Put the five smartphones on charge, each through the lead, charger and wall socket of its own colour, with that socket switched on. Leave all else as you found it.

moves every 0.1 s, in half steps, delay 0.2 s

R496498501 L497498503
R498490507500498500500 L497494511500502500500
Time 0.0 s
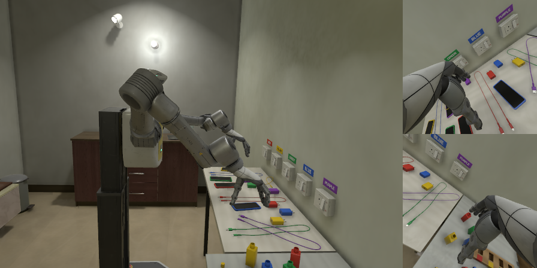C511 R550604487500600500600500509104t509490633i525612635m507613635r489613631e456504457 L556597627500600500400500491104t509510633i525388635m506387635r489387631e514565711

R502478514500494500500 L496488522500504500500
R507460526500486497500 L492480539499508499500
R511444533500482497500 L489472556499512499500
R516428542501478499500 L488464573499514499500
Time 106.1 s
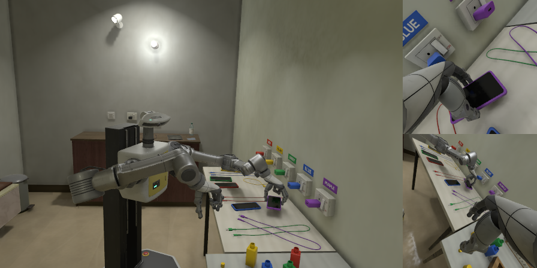C511 R513617491507600506576491564066t512510634i526591636m507592635r489543571e407587469 L608652597501600501403501526068t511494634i525410635m507409635r489453560e552628684

Lt500465495
Lt500465495
L498498504t500465495
Lt500465495
Lt500465495
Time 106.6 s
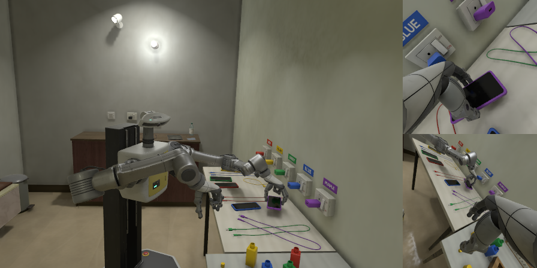C511 R513617491507600506576491564066t512510634i526591636m507592635r489543571e407587469 L608653597501600500403501526068t511494634i525410635m507409635r489453560e552628685

Lt500465495
Lt500465495
L500498503t500465495
L500508503t499465495
L500520506t499465495
L500530506t499465495
L500536506t499465495
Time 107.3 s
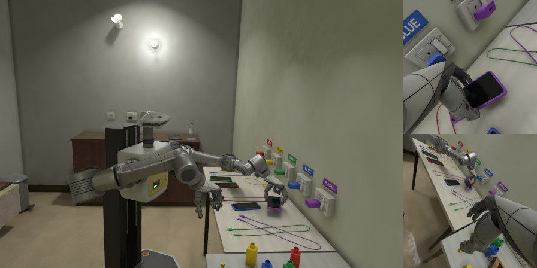C511 R513617491507600506576491564066t512510634i526591636m507592635r489543571e407587469 L608654598501600500403501526068t511494634i525410635m507409635r489453560e552629685

L501532504t499465495
L500524503t499465495
L500518503t499465495
L500512503t499465495
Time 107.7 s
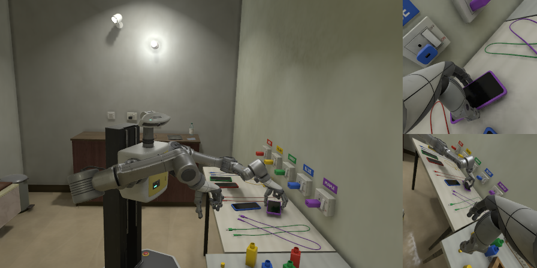C511 R513617491507600506576491564066t512510634i526591636m507592635r489543571e407587469 L608661598501600500403501526068t511494634i525410635m507409635r489453560e551633686

Lt499465495
Lt499465495
Lt499465495
Lt499465495
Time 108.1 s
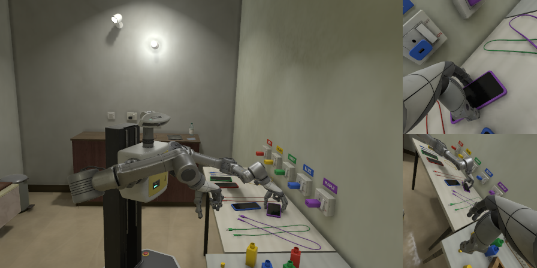C511 R513617491507600506576491564066t512510634i526591636m507592635r489543571e407587469 L608664598501600500403501526068t511494634i526410635m507409635r489453560e550634686

L497500503t499472497i499513499m500513498
Lt499489500i500505500m500505500
L500498503t500501500i499500500m499500500
Li500499500m500499500
Li500499500
L499488501t500499500i500499500m500499500
L499476501t500501500i500497500m500497500
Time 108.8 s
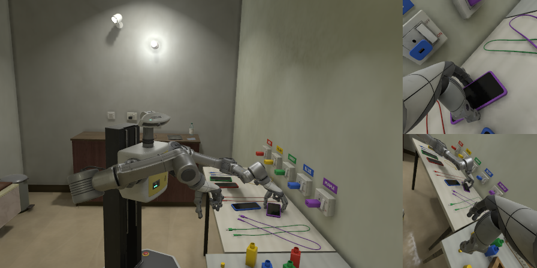C511 R513617491507600506576491564066t512510634i526591636m507592635r489543571e407587469 L608664598501600500403501526072t511496634i526408635m507408635r489453560e550634686

L499460501t499505500i500492500m500492500r500501503
L498452504t499507500i500490500m500490500r500502506
L498464504t499505500i500492500m500492500r500503507
Lt500501500r500502506
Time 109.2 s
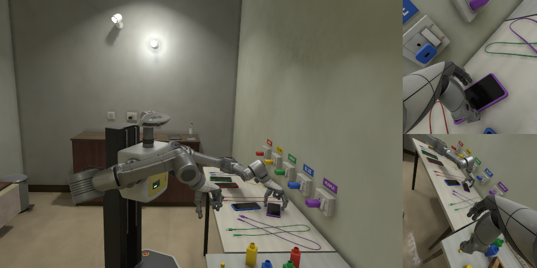C511 R513617491507600506576491564066t512510634i526591636m507592635r489543571e407587469 L608658598501600500403501526081t510500634i526402636m507402635r489454562e551631686

L499496501r500501504
Lr500500503
L499498501
Li499499500m499505499
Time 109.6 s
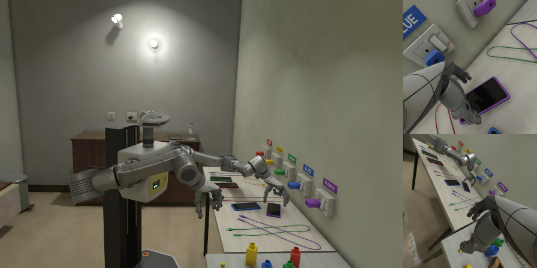C511 R513617491507600506576491564066t512510634i526591636m507592635r489543571e407587469 L608655598501600500403501526090t510502634i526396636m507396635r489457570e552630685

Lt499503500i496496500m498524493
Lt499506500i493494500m498548472
Lt499507500i493494499m500546455
Li495496499m503527456
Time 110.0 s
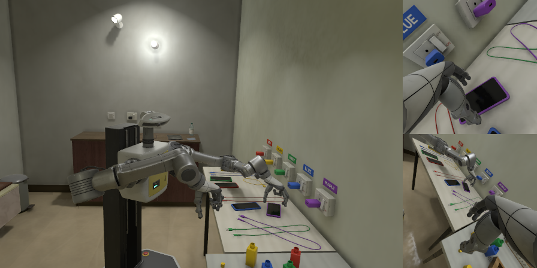C511 R513617491507600506576491564066t512510634i526591636m507592635r489543571e407587469 L608655598501600500403501526081t509506634i521391635m504426625r489456571e552630685

hold
Lt500501500i499500500m500501491
Lm500500498
hold
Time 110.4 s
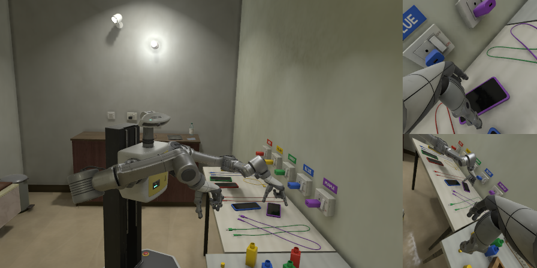C511 R513617491507600506576491564066t512510634i526591636m507592635r489543571e407587469 L608655598501600500403501526073t509510633i517388634m507453581r489456571e552630685

Rt500499500i499503500m500496499
Rt499493501i496510501m499477489
Rt498486500i493516500m499463471
Rt498483499i493516498m500465456
Rt498488498i496509498m500481463
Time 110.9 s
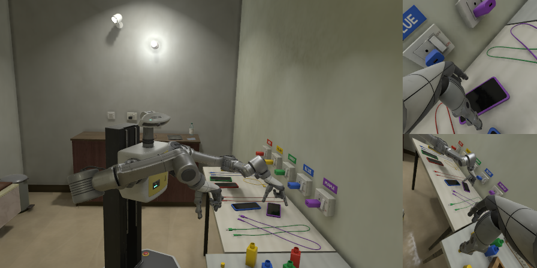C511 R513617491507600506576491564066t511502635i522603637m506566621r489543571e407587469 L608655598501600500403501526074t509510633i516388634m507453581r489456571e552630685

Rt499494499i497504499m500494478
Rm501498492
Rm501500495
R500498506t500503501i499498501 L497498503500502500500t501496501i500501501
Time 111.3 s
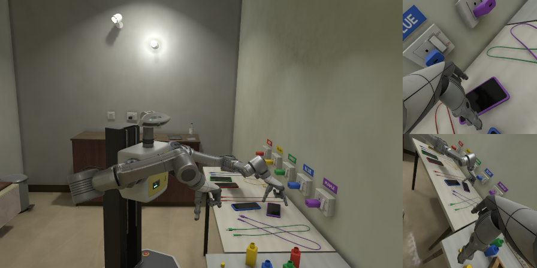C511 R513617491507600506576491564073t509490633i517611635m506547583r489543571e407587469 L608655598501600500403501526074t509510633i516388634m507453581r489456571e552630685

R508506517t501507501i499496501 L480496507500508500500t501493501i500505501e499496514
R520514534499498501500t502510500i500492500 L457490512499516499500e495496534
R534526558499496501500t502510500i500491500 L432480529499528499500t501496500i500506501
R547538579497496503500t502509500i500490500 L415470550499538499500t501497500i500506500
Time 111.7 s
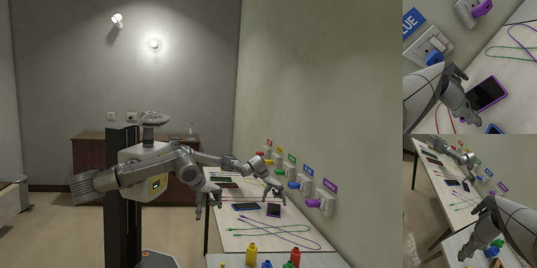C511 R515619495506600505576492565063t510497634i516605636m507547580r489543571e409588468 L604654599502600500405502531065t510504634i517392635m507453581r489456571e551629689

R553544592497496503500t502509497i500491497 L421458574499544499500t501496500
R556546595497496503500t502510494i500490493 L439446593497546500500t501496500i500504500
R558546594496494501500t503510491i500490490 L457440604497548500500t501496500i500505500
R556546592497494500500t502510491i500491491e593540508 L470438610497548500500t501496500i500505500
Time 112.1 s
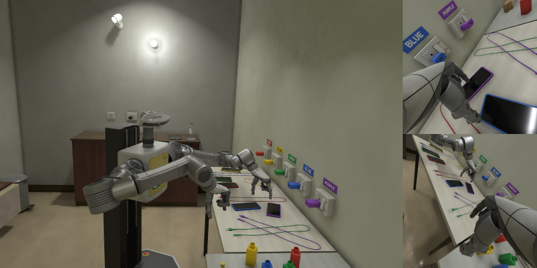C511 R526628512504600504574495567043t512510631i516590632m507547580r489543571e425596466 L589646613504600498419504558057t510499634i517399635m507453581r489456571e545626711

R556548592499496501500t502510494i500491495e597538515 L477436612497546500500t501496500i500504500
R556548592499496501500t502509497i501491498 L480434612497546500500t501496500i500505498
R558548594497496503500i501490500 L483436612499548501500t501496498i500505496
R556548592496496501500i501489500 L483436612499548501500t501496497i500505495
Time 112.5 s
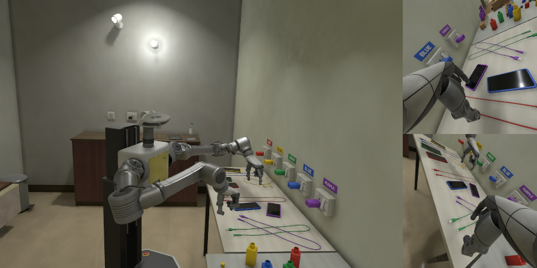C511 R538638532501600502571498570024t515523622i517578624m507547580r489543571e446605469 L583633636504600495443506582048t511494634i517406635m507453581r489456571e531613735

R558548591497496500500t501503500i501495500 L482438608497544500500t501495495i499504495
R555548591497494500500t501505501i501496500 L481442598497540500500t501495495i499504495
R554544586499494501500t501507501 L479452575499534501500t501496495i500504495
R550542579499496501500t501504500i500498500e577528552 L482466551499524501500t501496495i500505495
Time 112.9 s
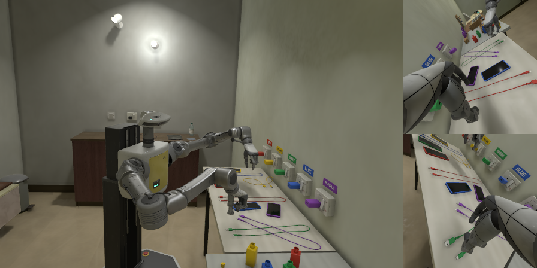C511 R550648551499600500569501573014t516528622i518569624m507547580r489543571e467613478 L580621658503600492472508596038t513487629i516413628m507453581r489456571e518603747

R539534561497498500500e557520543 L487480528499514501500t501496496i500505497
R526524541t500504499i500495498m500500499e541514533 L494492511t501497497i501505499
R513512520t500501500i500499500m499500500 Lt501498498i501505500
Rt500502500i500498500 Lt501498499i501505500
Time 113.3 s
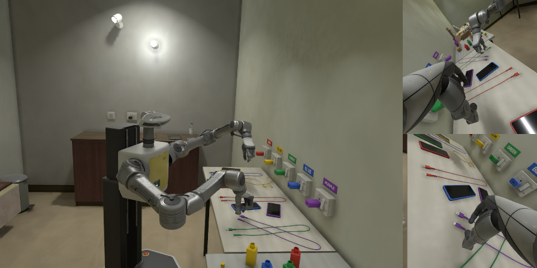C511 R559656565498600498567503574008t517533622i518566623m507547580r489543571e480617488 L577617665502600491483509598030t514482623i517420624m507453581r489456571e515601750

Ri500502501m500500501 Lt500497500i500505500
Lt500496500i500505500
Li500505500
Lt501497500i501505500
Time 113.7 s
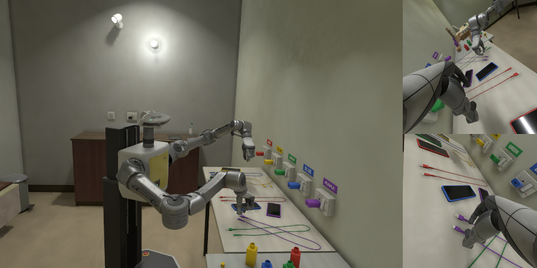C511 R560656566499600498567503574006t517534622i519567624m507547580r489543571e481618488 L577617665502600491483509598023t515479622i517426624m507453581r489456571e515601749

R497498497 L497498497t501495500i501505500
R496498496 Lt501495500i501505500
Lt501495500i500505500
R497498497 L496498498t501495500i500505500
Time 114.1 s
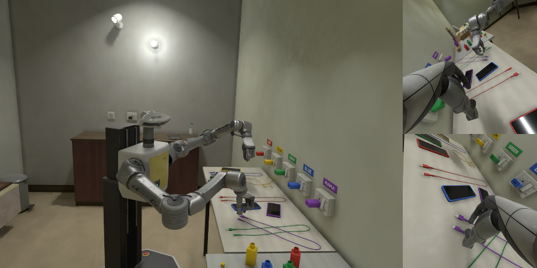C511 R560656566499600498567502574006t517535622i519567624m507547580r489543571e480618488 L577617665502600491483509598015t516474622i519432624m507453580r489456571e515601749

Lt501495500i500505500
Lt501495500i501504500
Lt501495500
Lt501495500i500502500
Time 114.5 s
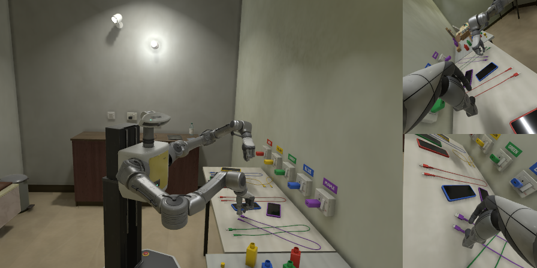C511 R560656566499600498567502574006t517535622i519567624m507547580r489543571e480618488 L577617665502600491483509598006t517468622i519437624m507453580r489456571e515601749

Lt501495500
Lt501495500
R497506500500498500500 Lt500496499i501505498m500500499
R499518501 Lt500499500i500500499m500500499
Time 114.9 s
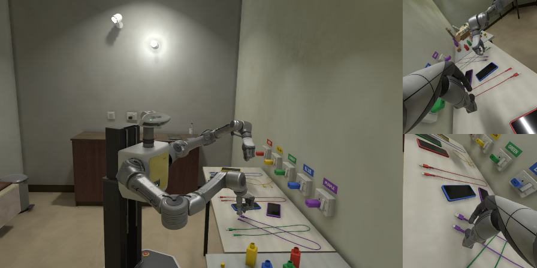C511 R560656566499600498567502574006t517535622i519567624m507547580r489543571e480618488 L577617665502600491483509598000t518461622i519439624m507453580r489456571e515601749

R499532501501498501500 Lt500499500i500499500m500500501
R499538501 Lm500500501
R497536500
R497526500
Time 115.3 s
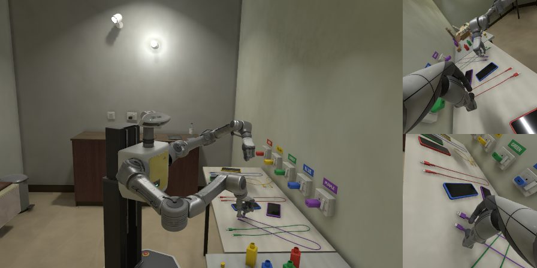C511 R560663566498600498566503575006t517535622i519567624m507547580r489543571e480621489 L577617665502600491483509598000t518460622i519439624m507453581r489456571e515601749

R497520500
R497516500
R499512499
Ri499501501
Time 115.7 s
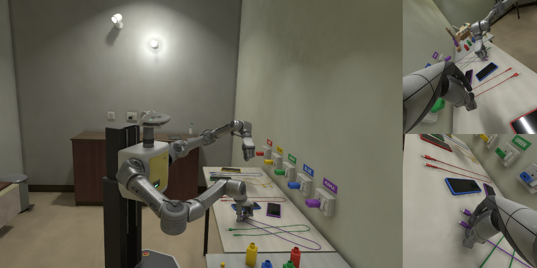C511 R560667566498600499566502575006t517535622i519566623m507547580r489543571e480624489 L577617665502600491483509598000t518459622i519439624m507453581r489456571e515601749

R496510498i499502502
Rt500502500i500500501m500500499
Rt501507498i501495499m500500497r500501498
Rt501516495i502487495m500500496r500500497
R496510496t502525489i504477487r500500497
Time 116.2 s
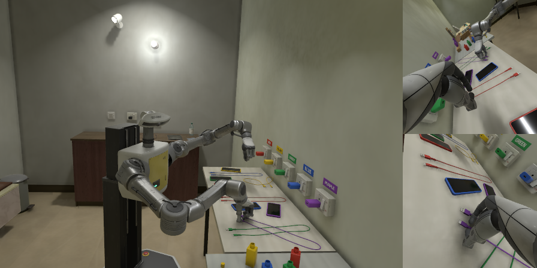C511 R560667566498600499566502575003t518537621i519564621m507547579r489544570e480624489 L577617665502600491483509598000t518459622i519439624m507453581r489456571e515601749

Rt503527487i505476485m500500497r500500497
Rt502526487i505476484m500500497r500500497
Rt503527486i505475483m500500497r500500497
Rt503527486i505475483m500500497r500501497
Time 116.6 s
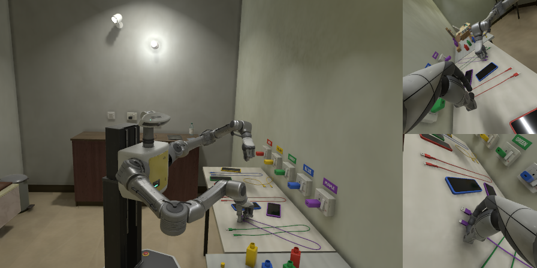C511 R560668566498600499566502575000t519543619i520559620m507547574r489544566e480625489 L577617665502600491483509598000t518459622i519439624m507453581r489456571e515601749

R496508498t502527486m500500497r500501497
Rt503527486m500500497r500501497
Rt503527486m500500497
R497506497t503527486m500501498r500501498
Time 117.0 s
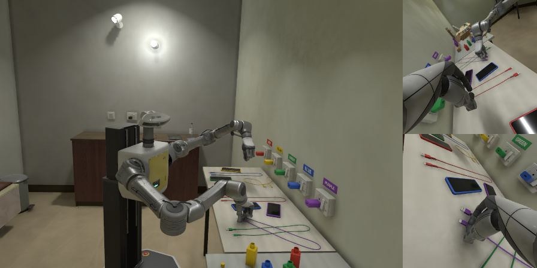C511 R560668566498600499566502575000t519544619i520559620m507547571r489545562e480625489 L577617665502600491483509598000t518459622i519439624m507453581r489456571e515601749

R497504497t503527486m500501498
R497502497t503527486m500501499r500501499
R497500497t503527486
Rt503527485r500501500
R497498497t503527485
R496494498t503527485i506475481
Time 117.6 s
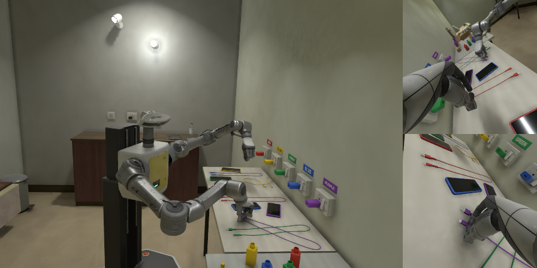C511 R560667566498600499566502575000t519544620i520559621m507549568r489546560e480624489 L577617665502600491483509598000t518459622i519439624m507453581r489456571e515601749

R496490498t503527485
R499486499t503527485
R499480499t503527485
R497476500t503527485
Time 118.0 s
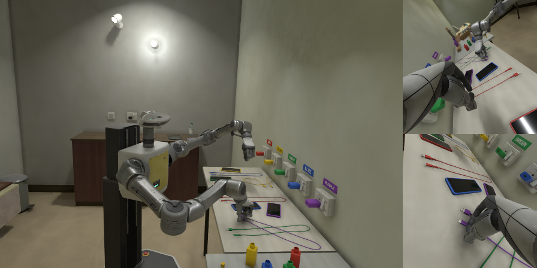C511 R560666566498600498566503575000t519544620i520559621m507549568r489547560e480623489 L577617665502600491483509598000t518459622i519439624m507453581r489456571e515601749

R497474500t503527485i506474481
R499472499t503526485
R499476499t503527485
Rt503527485
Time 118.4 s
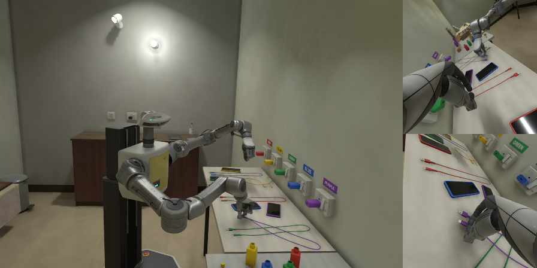C511 R560662566498600498566503575000t519544620i520559621m507549568r489547560e480621489 L577617665502600491483509598000t518459622i519439624m507453581r489456571e515601749

Rt503527485
Rt503527484
Rt503527484
Rt503527484
R497498500t503527484
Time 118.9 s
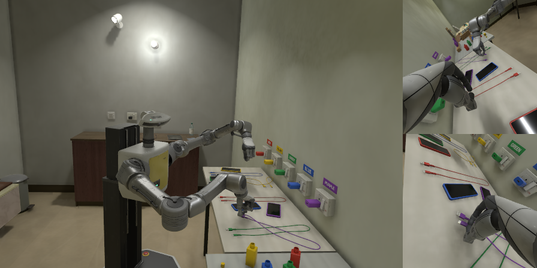C511 R560659566498600498566503575000t519544621i520559621m507549568r489547560e481620489 L577617665502600491483509598000t518459622i519439624m507453581r489456571e515601749

Rt503527484
R500488500500504500500t503527485 L502506490504494502500
R504472499501510501500t502527485 L510516475508484500500
R518464500504528502500t502527485 L521532454514472501500
R538464498508550503500t502527485i506474480 L533548435521460502500
R554482500511564503500t502527485 L541558420527452506500
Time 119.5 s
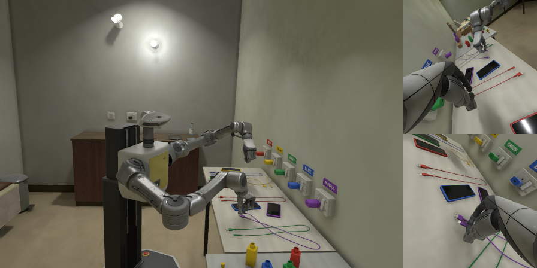C511 R562655566497600500573502568000t519544621i520559621m507549568r489547560e482618489 L580621660501600497472503596000t518459622i519439624m507453581r489456571e519602746

R562504500510572502500t502527485 L544562414527448506500
R565520500511574501500t502527484 L543562413527446506500
R564524502511574498500t502527484 L544562414526446508500
R562526503512574495500t502527484e534536547 L545562416525446513500
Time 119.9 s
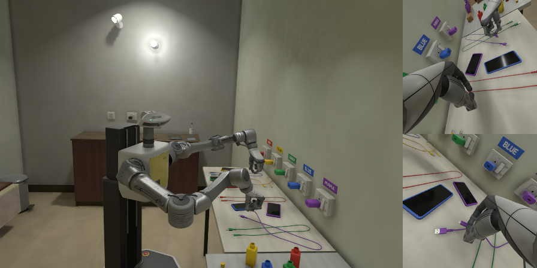C511 R575654567496599510597501525000t519544621i520559621m507549568r489547560e488621495 L589634644492598516440483578000t518459622i519439624m507453581r489456571e536608729

R562526503510574493500t502527485 L545564416522448515500
R559526503507572493500t502527485 L545562419520450517500
R555526504507568493500t502527484 L543558426519452515500
R545522505506556492500t502527484 L534548439515460513500
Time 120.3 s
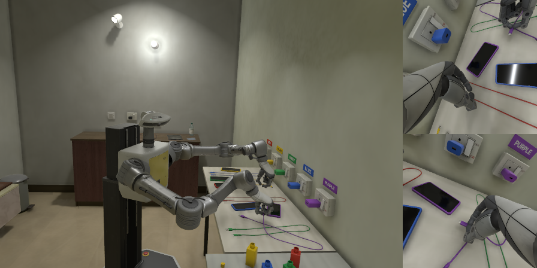C511 R589660568506598518596499472000t519544621i520559622m507549568r489547560e495627507 L598648627472593525420463547000t518459622i519439624m507453581r489456571e550613702

R531516504505542493500t502527484 L524536454509470510500
R515508502502524496500t502527484 L513520475504482504500
R504502502t502527484i506474479 L505506490503492500500
R500498500499502499500t502527484 L499498499
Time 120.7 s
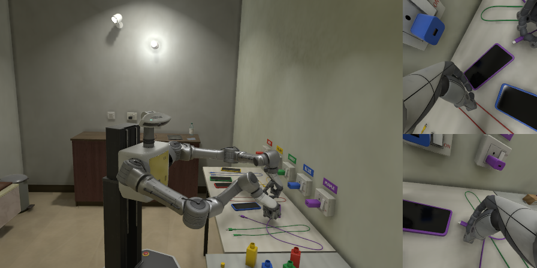C511 R597664569515597518582498443000t519544621i520559621m507549568r489547560e500632516 L604656617458587524415452524000t518459622i519439624m507453581r489456571e554615685

Rt502527484
Rt502526484
Rt502526484
Rt502526485
Rt502526485
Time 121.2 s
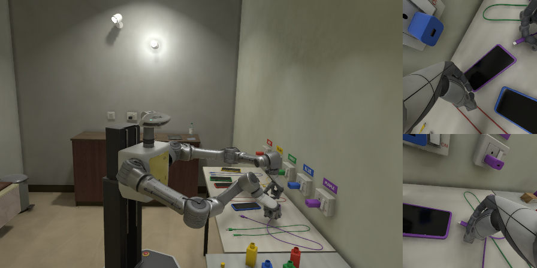C511 R597664569516597518582497443000t519544621i520559621m507549568r489547560e501632517 L604656617458588524415453523000t518459622i519439624m507453581r489456571e554615684

Rt502526485
Rt502526484
Rt502526485
R497498500t502526485
R497500503500500503500t502526485 L499508499
R498504504503502506500t502526485 L499520499
R500506506502502509500t502526485 L499526501499502499500
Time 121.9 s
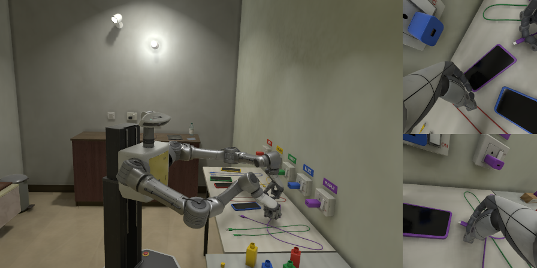C511 R597664569515597518582498443000t519544621i520559621m507549568r489547560e501632517 L604657617458588524415453523000t518459622i519439624m507453581r489456571e554616684

R501508507504502510500t502526485e511490515 L499524501
R500506508504502510500t502526485 L497524500
R500504508502500509500t502526485 L496526498
R501502507501500504500t502526485 L496526498
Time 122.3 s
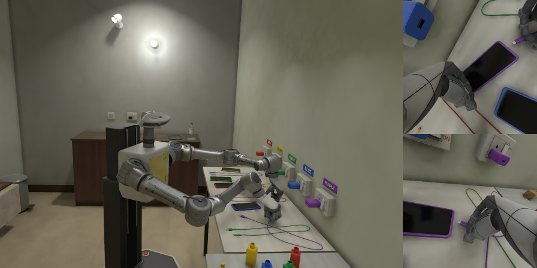C511 R597666571509598520581505441000t519544621i520559621m507549568r489547560e503630520 L604662617459588524415453524000t518459622i519439624m507453581r489456571e554619685

R502502509t502526485 L494528500
R502502509t502526485 L494528500i499496502
R502502509t502526485 Li499494503
R500500506t502526485 Li498492505
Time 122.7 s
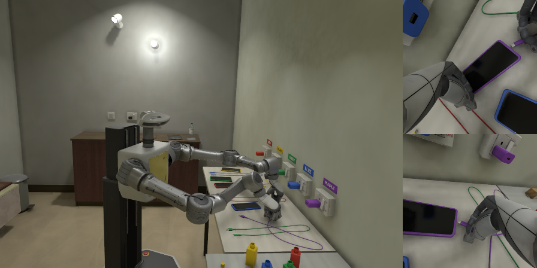C511 R598667573507598520581507441000t519544621i520559621m507549568r489547560e504630522 L605664617461589523414456525000t518459622i520445620m507453580r489456571e553620685

R496500504t502526485 Li498490506
R497500503500490500500t502526485 Li498489506
R500498500500480500500t502526485 Li497487506
R504498499500472500500t502526485 L490524501i497486506
